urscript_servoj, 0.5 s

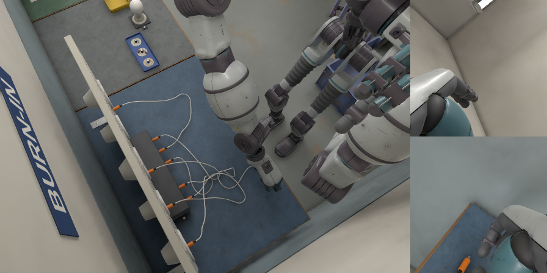R joints 129 2 -137 103 76 -5 28, 553 220 853, 0 1 -100, 8 100 1, 7, tips 24 39 133, 26 78 135, 9 54 93. L joints 93 15 5 128 18 -87 6, 640 271 1646, 96 -6 -26, -26 2 -96, 119, tips 21 14 152, 30 -130 154, 6 -130 154. Torso joints 481. Base. Camera 912 284 2021, -23 -27 -94, -79 62 2
servoj([2.2571, 0.0305, -2.3880, 1.7950, 1.3223, -0.0945, 0.4835]) # right
rq_move(240) # right
set_thumb([0.024, 0.039, 0.133]) # right
set_index([0.026, 0.078, 0.135]) # right
set_middle([0.009, 0.054, 0.093]) # right
servoj([1.6283, 0.2643, 0.0876, 2.2389, 0.3167, -1.5128, 0.1099]) # left
rq_move(0) # left
set_thumb([0.021, 0.014, 0.152]) # left
set_index([0.030, -0.130, 0.154]) # left
set_middle([0.006, -0.130, 0.154]) # left
set_torso([0.481])
set_base([0.000, 0.000, 0.0000])

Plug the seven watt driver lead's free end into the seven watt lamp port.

servoj([2.1393, 0.1244, -2.2328, 1.7534, 1.7773, -0.2678, -0.1818]) # right
servoj([1.6304, 0.2662, 0.0919, 2.2398, 0.3218, -1.5154, 0.1096]) # left
set_thumb([0.021, 0.013, 0.152]) # left
set_base([0.000, 0.000, 0.0003])
